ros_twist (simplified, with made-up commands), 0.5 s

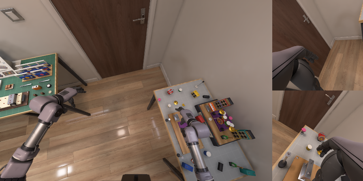R 319 -335 894, 1 -1 -100, 99 11 1, 92, tips 15 -10 124, 26 104 125, 5 90 126, -11 40 66, -27 37 59. L 419 392 1031, 0 0 -100, -93 37 0, 96, tips 15 12 123, 26 -105 124, 5 -106 125, -16 -106 122, -40 -102 103. Base. Head 0 69. Camera 216 0 1707, 36 0 -93, 0 -100 0

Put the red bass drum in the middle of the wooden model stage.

right_twist: {linear: {x: 0.020, y: 0.002, z: 0.016}, angular: {x: 0.00, y: 0.00, z: 0.03}}
right_gripper: {position: 0.091}
right_thumb: {thumb_x: 0.000, thumb_y: 0.009, thumb_z: 0.000}
right_index: {index_x: -0.002, index_y: -0.012, index_z: 0.002}
right_middle: {middle_x: 0.000, middle_y: -0.004, middle_z: -0.002}
right_ring: {ring_x: 0.000, ring_y: 0.000, ring_z: 0.000}
right_little: {little_x: 0.000, little_y: 0.000, little_z: 0.000}
left_twist: {linear: {x: 0.000, y: 0.000, z: 0.000}, angular: {x: 0.00, y: 0.00, z: 0.00}}
left_gripper: {position: 0.096}
left_thumb: {thumb_x: 0.000, thumb_y: 0.000, thumb_z: 0.000}
left_index: {index_x: 0.000, index_y: 0.000, index_z: 0.000}
left_middle: {middle_x: 0.000, middle_y: 0.000, middle_z: 0.000}
left_ring: {ring_x: 0.000, ring_y: 0.000, ring_z: 0.000}
left_little: {little_x: 0.000, little_y: 0.000, little_z: 0.000}
cmd_vel: {linear: {x: 0.000, y: 0.000}, angular: {z: 0.000}}
head: {pan: 0.00, tilt: 0.00}
